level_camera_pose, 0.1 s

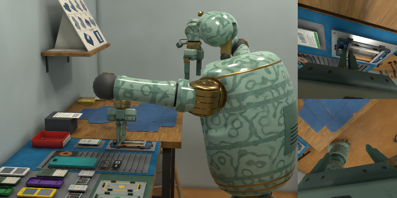R 204 315 1849, 0 100 0, 52 0 85, 110. L -107 520 1529, -3 94 -34, 100 0 -9, 7. Base. Camera 548, 0 23 97, 100 -1 0
R551579712500600500552500585110 L473630632497594466600500491007 B500500500

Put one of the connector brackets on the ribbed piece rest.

L473628632497594466600500491000
